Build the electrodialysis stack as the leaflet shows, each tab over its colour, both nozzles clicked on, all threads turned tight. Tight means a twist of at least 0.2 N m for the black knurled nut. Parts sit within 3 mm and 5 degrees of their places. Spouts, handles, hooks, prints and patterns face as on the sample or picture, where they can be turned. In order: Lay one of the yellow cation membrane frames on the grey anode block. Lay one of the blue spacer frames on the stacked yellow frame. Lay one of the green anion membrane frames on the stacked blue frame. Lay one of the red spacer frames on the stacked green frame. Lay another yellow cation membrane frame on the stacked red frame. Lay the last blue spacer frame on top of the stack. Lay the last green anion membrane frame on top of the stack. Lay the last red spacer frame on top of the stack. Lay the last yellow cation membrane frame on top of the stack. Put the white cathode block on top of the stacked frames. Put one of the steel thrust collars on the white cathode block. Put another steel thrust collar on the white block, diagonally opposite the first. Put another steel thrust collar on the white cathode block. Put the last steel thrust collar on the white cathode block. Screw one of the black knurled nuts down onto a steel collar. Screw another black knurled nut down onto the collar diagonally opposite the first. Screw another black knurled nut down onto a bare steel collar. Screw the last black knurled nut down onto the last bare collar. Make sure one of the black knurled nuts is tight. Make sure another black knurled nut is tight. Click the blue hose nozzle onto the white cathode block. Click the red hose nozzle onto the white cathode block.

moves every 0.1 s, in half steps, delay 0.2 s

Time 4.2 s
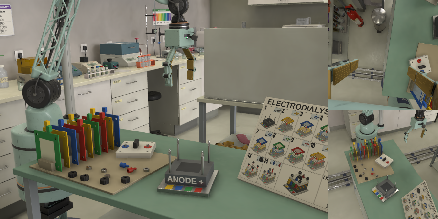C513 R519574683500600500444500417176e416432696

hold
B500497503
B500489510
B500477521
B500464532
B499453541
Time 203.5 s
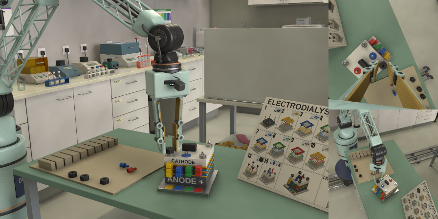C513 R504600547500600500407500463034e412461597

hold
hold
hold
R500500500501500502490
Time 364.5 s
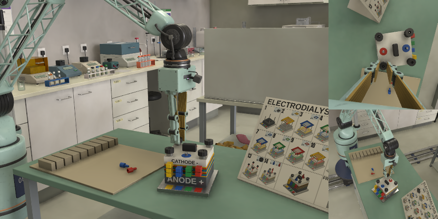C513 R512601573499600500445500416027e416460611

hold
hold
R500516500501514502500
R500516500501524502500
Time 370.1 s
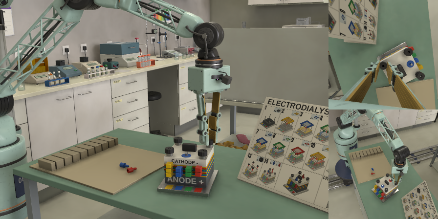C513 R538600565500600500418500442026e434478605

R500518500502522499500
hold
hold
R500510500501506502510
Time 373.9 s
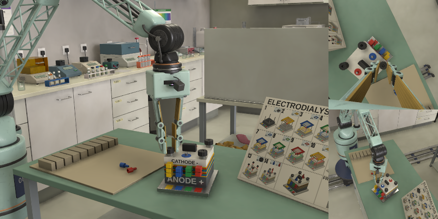C513 R504600547500600500406500467026e412461597

R500516500500520500500
R500518500500524500500
R500518500500518500500
hold
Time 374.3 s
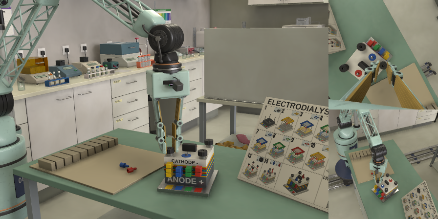C513 R504601547500600500404500472026e412461597

hold
R500518500500512500500
R500518500500522500500
R500518500500526500500
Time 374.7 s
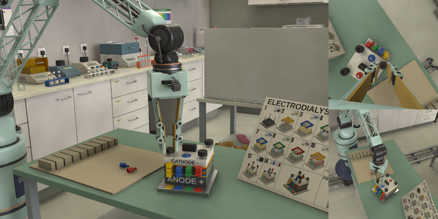C513 R504601547500600500402500482026e412461597

R500518500501528502500
hold
R500516500502514499500
hold
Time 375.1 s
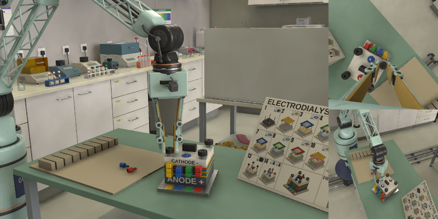C513 R504601547500600499400500492027e412461597

R500516500
R500516500501506502510
R500508500
R501502502
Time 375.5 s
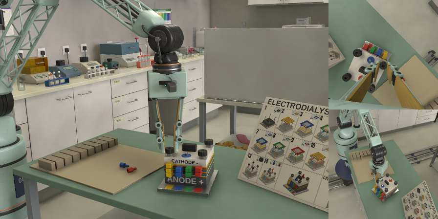C513 R504601547500600500400500497027e412461597

R500500500
hold
R500498500
hold
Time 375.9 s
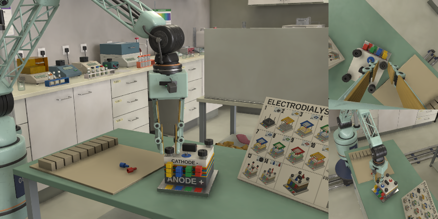C513 R504601547500600500400500498037e413462597

hold
hold
R500476500
R499452503500498500500
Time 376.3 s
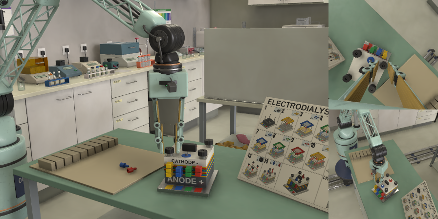C513 R504601547500600500400500499037e413462597

R488444519503490501500
R480460537505480502500
R471478554508470505500
R465486560509466507500
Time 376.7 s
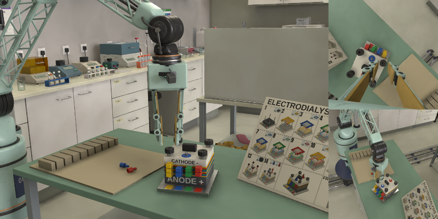C513 R503593548500600501400500497037e410459599

R462496563511464507500
R461498562512464508500
R460502558512462508500
R458512552512462508495
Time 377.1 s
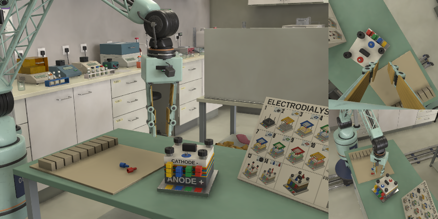C513 R497590560496600505403497474037e405454604

R451518546514464508500
R451526540514464508500
R449534534512464508500
R447538531512464508500
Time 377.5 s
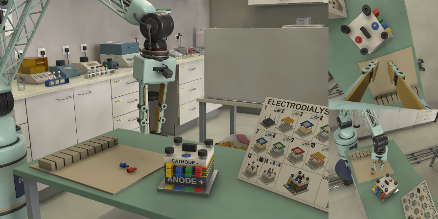C513 R488591571490599510414496449034e403451608

R447542529512464508500
R448544526512464508500
R453538524512464508500
R460534519509468507500
